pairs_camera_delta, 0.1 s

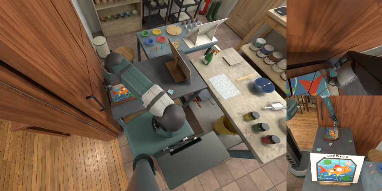R -312 -74 1070, 23 44 87, -82 -40 42, 14, tips 15 26 125, 15 67 125, 6 43 69. Base. Camera 986, 0 -43 -90

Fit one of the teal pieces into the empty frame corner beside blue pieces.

position x=+0 y=+3 z=+3 rotation rx=+0.0 ry=-0.1 rz=+0.3 grip=-14 thumb thumb_x=+0 thumb_y=+4 thumb_z=-1 index index_x=+0 index_y=-3 index_z=+0 middle middle_x=+0 middle_y=+0 middle_z=+1 | base forward=+0 left=+0 turn_left=+0.0
